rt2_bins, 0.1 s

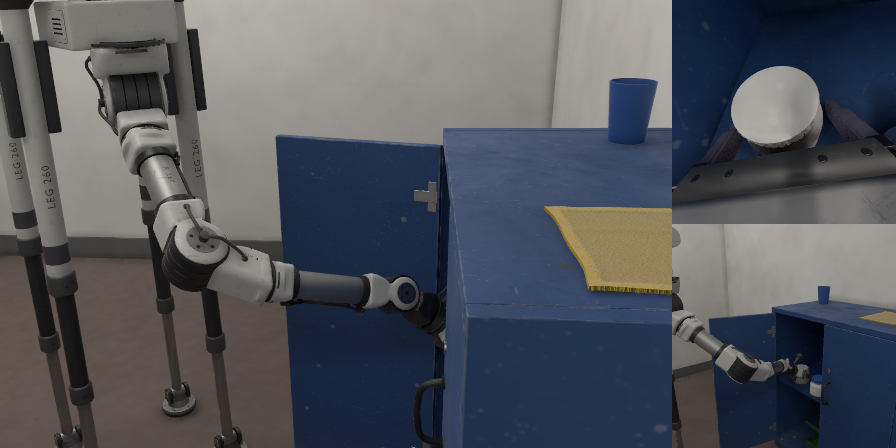R 747 429 515, 39 72 -57, 88 -48 0, 109. Camera 1431 -447 1171, -75 57 -35, 61 79 -3

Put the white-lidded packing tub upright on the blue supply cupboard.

0 128 128 128 128 128 128 1
